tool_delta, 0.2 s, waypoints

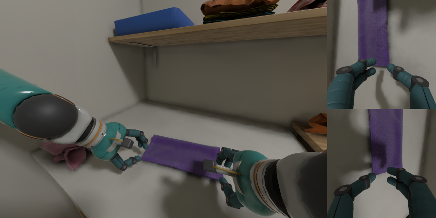R 156 263 189, 6 76 65, 22 -65 73, 23, tips 0 -21 145, 12 19 146, -12 19 147. L -77 265 261, 48 77 43, -31 60 -73, 23, tips 0 21 145, 12 -19 146, -12 -19 146. Base. Head 26 24. Camera 1074, 0 41 91, 100 0 0

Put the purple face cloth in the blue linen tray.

R503506495507502489501t500500500i500500500m500500500 L495494492493510498501i500500500m500499500 B500500500
